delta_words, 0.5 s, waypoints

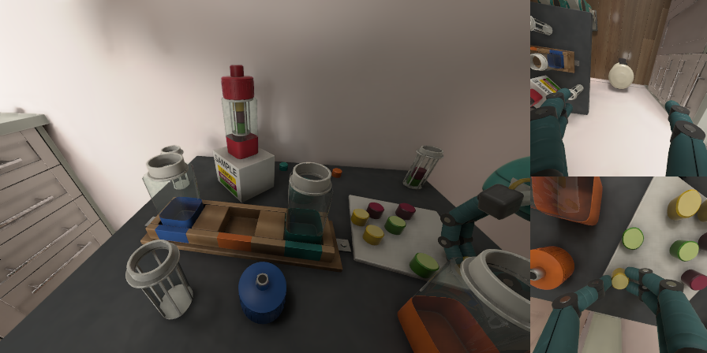R 276 219 129, 0 100 0, -20 0 98, 17, tips 0 -17 146, 12 17 147, -12 17 147. L -399 -62 268, 0 100 1, -100 0 5, 126, tips 0 75 145, 12 -74 147, -12 -74 147. Base. Head 4 33. Camera 254, 0 55 84, 100 0 0

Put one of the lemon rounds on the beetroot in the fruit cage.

R right 61 up 91 away 167 ccw 8 close 15t500507498i500495498m500494498 L right 0 B500500500
